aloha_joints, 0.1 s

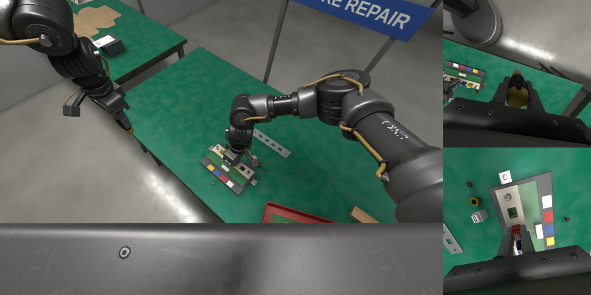R joints 73 6 -110 87 -68 -16 123, 449 -59 836, 0 0 -100, -74 68 0, 15. L joints 112 42 -120 117 -70 9 126, 471 301 1074, -1 0 -100, 60 80 0, 32. Torso joints 848. Base. Head 0 60. Camera 117 0 1527, 50 0 -87, 0 -100 0
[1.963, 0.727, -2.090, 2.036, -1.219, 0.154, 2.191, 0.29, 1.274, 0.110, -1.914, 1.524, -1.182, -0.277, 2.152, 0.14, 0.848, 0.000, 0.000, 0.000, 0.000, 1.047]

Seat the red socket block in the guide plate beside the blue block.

[1.964, 0.727, -2.090, 2.036, -1.219, 0.156, 2.191, 0.00, 1.274, 0.109, -1.914, 1.521, -1.182, -0.275, 2.150, 0.27, 0.848, 0.000, 0.000, 0.000, 0.000, 1.047]
